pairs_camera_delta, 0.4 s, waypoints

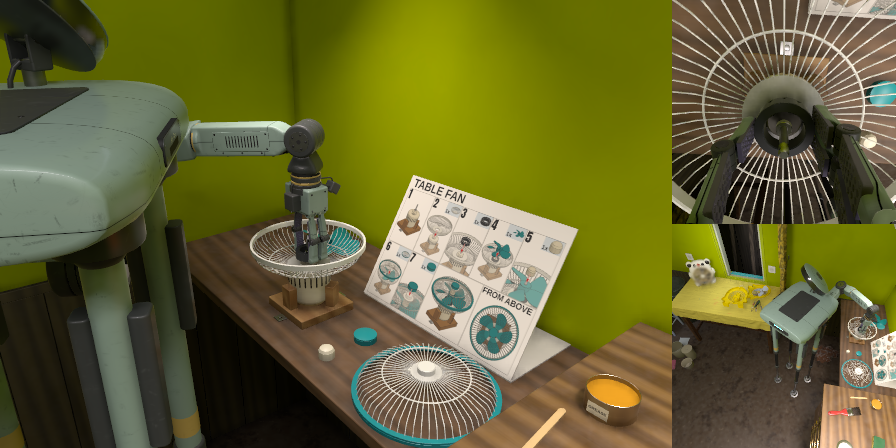R -60 53 1231, 1 92 38, 64 29 -72, 56. Base. Camera 664, -2 -92 -38

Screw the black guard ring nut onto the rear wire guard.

position x=+0 y=+2 z=+2 rotation rx=+0.0 ry=+0.0 rz=+0.0 grip=-9 | base forward=+0 left=+0 turn_left=+0.0
